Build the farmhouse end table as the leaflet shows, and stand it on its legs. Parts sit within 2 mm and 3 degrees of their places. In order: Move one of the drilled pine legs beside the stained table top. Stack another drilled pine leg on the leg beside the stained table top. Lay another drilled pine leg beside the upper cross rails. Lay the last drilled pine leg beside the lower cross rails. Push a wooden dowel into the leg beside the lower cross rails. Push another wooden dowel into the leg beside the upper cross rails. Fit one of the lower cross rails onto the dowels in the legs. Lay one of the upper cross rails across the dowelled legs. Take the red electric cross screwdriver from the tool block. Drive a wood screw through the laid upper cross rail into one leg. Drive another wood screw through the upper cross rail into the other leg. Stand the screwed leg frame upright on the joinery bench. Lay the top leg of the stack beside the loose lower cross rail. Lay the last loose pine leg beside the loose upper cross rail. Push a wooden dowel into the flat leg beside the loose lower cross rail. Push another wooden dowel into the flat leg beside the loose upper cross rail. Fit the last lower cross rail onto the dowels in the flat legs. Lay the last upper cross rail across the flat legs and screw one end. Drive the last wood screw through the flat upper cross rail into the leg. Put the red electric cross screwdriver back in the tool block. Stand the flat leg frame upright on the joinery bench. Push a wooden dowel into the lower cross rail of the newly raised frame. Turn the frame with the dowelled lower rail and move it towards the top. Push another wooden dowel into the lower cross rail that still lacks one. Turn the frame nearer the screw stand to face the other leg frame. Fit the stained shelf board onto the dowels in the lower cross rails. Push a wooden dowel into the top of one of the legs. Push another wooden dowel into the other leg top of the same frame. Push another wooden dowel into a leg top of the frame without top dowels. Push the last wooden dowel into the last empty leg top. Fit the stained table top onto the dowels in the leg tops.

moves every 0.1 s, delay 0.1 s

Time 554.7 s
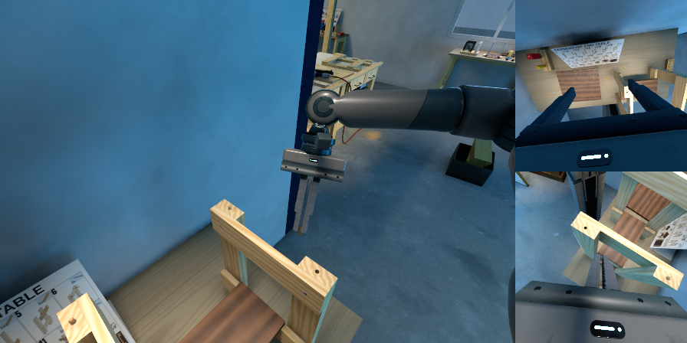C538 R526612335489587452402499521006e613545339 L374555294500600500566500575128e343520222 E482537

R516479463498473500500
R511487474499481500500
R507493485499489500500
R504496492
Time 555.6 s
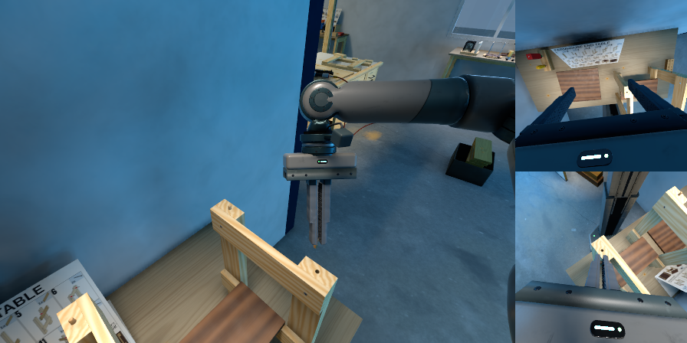C538 R530606325503586450400500494006e612543339 L374555294500600500566500575128e343520222 E482537

R501504481
R501506474
R501507473
R501508475e502500499
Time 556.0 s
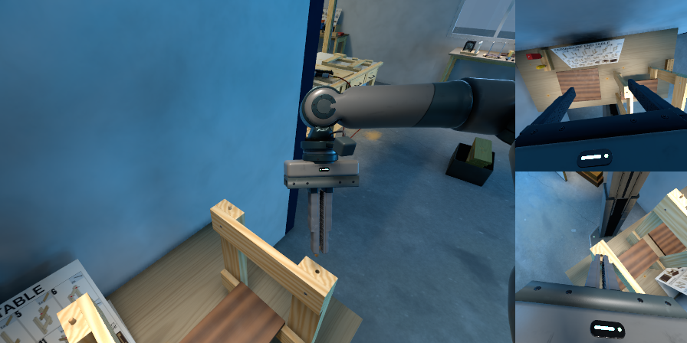C538 R530608319503587450400500494006e613544339 L374555294500600500566500575128e343520222 E482537

R501509483e500501500
R501510490
R501509496
R501508498
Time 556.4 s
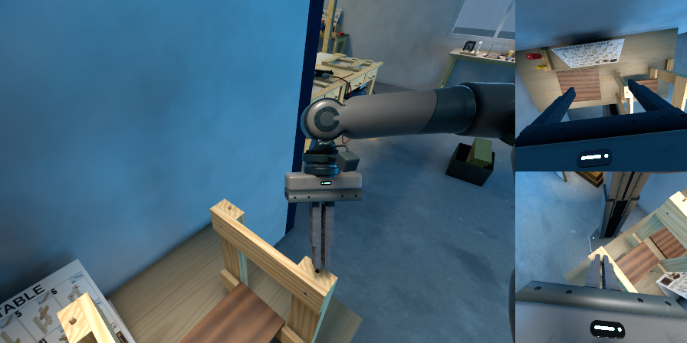C538 R531611315503586450400500494006e613544339 L374555294500600500566500575128e343520222 E482537

hold
hold
hold
hold
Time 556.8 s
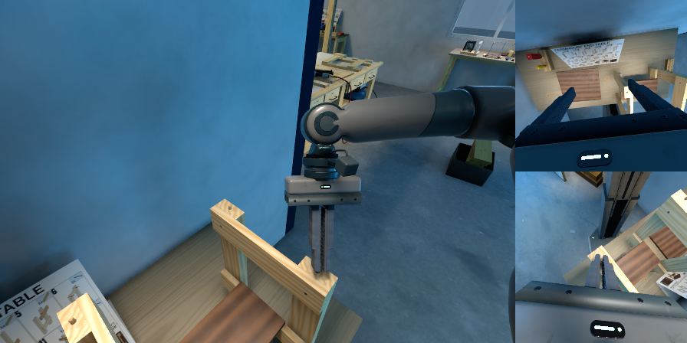C538 R530612315502586450400499495006e613545339 L374555294500600500566500575128e343520222 E482537

R501503499
R501505499
R501508499
R501509499501500500510
R501507499501500500509
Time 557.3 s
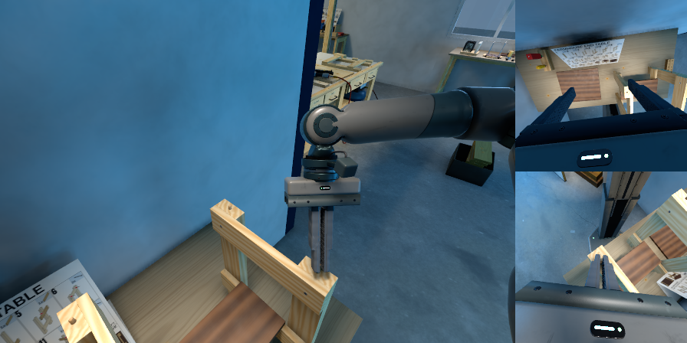C538 R530613315502586450400500495006e613545339 L374555294500600500566500575128e343520222 E482537

hold
hold
hold
R501495498
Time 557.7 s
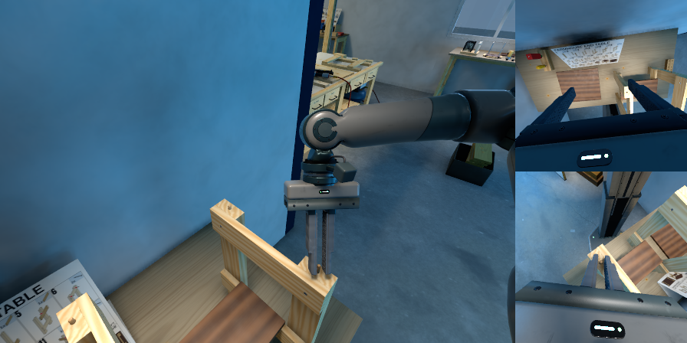C538 R530615315503587450400500494015e613546339 L374555294500600500566500575128e343520222 E482537

R501489498
R501485498500501500500
R501484498
R501488498
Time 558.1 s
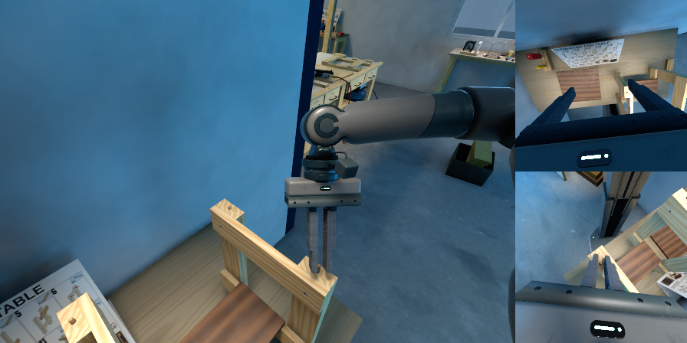C538 R531611315502587450400500495015e613544339 L374554294500600500566500575128e343520222 E482537

hold
hold
R501498499500500500485
hold
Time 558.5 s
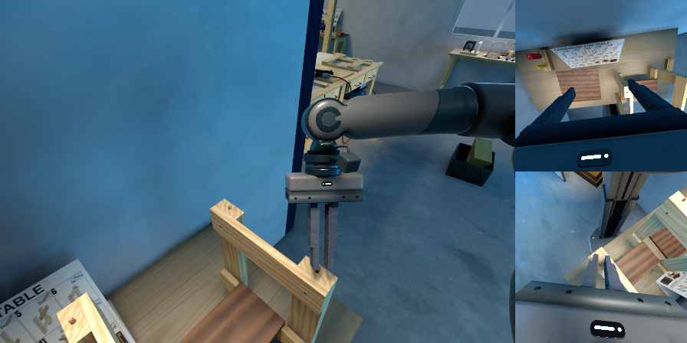C538 R531610314502587450400500495000e613544338 L374555294500600500566500575128e343520222 E482537

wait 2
R500500499
R500502499
R500504499
R501507499
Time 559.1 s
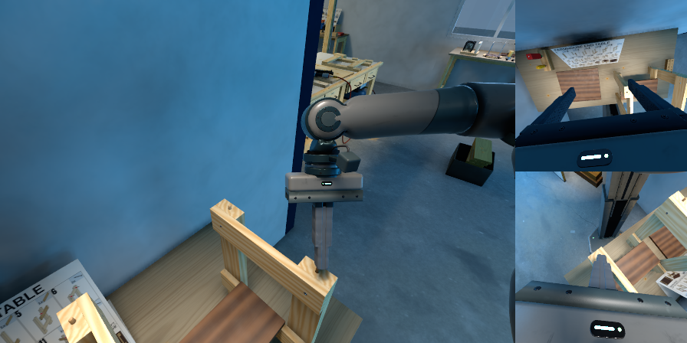C538 R530610314502587450400500495000e613544339 L374555294500600500566500575128e343520222 E482537

R501508499
R501510498
R501513499
R501515499
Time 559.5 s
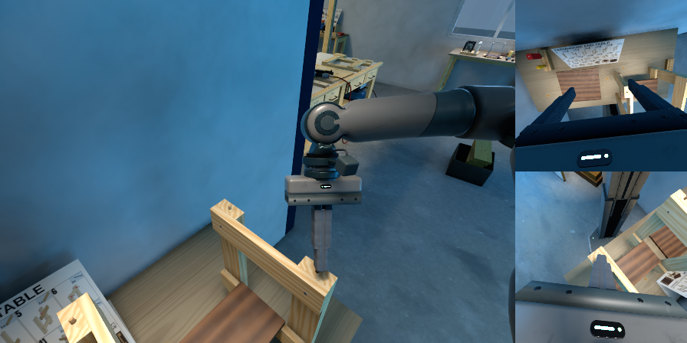C538 R530612315502587450400500495000e613545339 L374555294500600500566500575128e343520223 E482537

R501515499
R501514499
R501514499
R502513499
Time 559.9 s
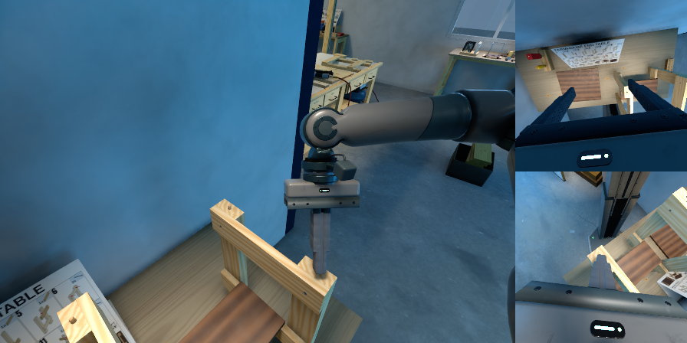C538 R530614315502586450400500495000e613546340 L374555295500600500566500575128e343520223 E482537

hold
hold
hold
R502508499 L506501502
R502502499 L512505504
